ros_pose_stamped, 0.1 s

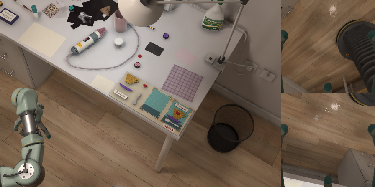R 501 -224 156, 0 0 -100, 0 100 0, 142, tips 0 -82 147, 71 41 147, -71 41 147. L 471 190 235, 0 0 -100, 0 -100 0, 142, tips 0 82 147, 71 -41 147, -71 -41 147. Base. Camera 246 -901 1678, 39 26 -88, 66 -75 8
right_pose: {position: {x: 0.5015, y: -0.2241, z: 0.1558}, orientation: {x: 0.000, y: -1.000, z: 0.000, w: 0.000}}
right_gripper: {position: 0.1421}
right_thumb: {thumb_x: 0.0000, thumb_y: -0.0818, thumb_z: 0.1467}
right_index: {index_x: 0.0707, index_y: 0.0407, index_z: 0.1467}
right_middle: {middle_x: -0.0707, middle_y: 0.0407, middle_z: 0.1468}
left_pose: {position: {x: 0.4711, y: 0.1896, z: 0.2351}, orientation: {x: 1.000, y: 0.001, z: 0.000, w: 0.001}}
left_gripper: {position: 0.1421}
left_thumb: {thumb_x: 0.0000, thumb_y: 0.0820, thumb_z: 0.1466}
left_index: {index_x: 0.0711, index_y: -0.0411, index_z: 0.1465}
left_middle: {middle_x: -0.0711, middle_y: -0.0411, middle_z: 0.1465}
base: {forward: 0.0000, left: 0.0000, turn_left: 0.000}

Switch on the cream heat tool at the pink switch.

right_pose: {position: {x: 0.5025, y: -0.2239, z: 0.1550}, orientation: {x: 0.000, y: -1.000, z: 0.000, w: 0.001}}
left_pose: {position: {x: 0.4726, y: 0.1895, z: 0.2344}, orientation: {x: 1.000, y: 0.001, z: 0.000, w: 0.000}}
base: {forward: 0.0128, left: -0.0105, turn_left: 0.004}
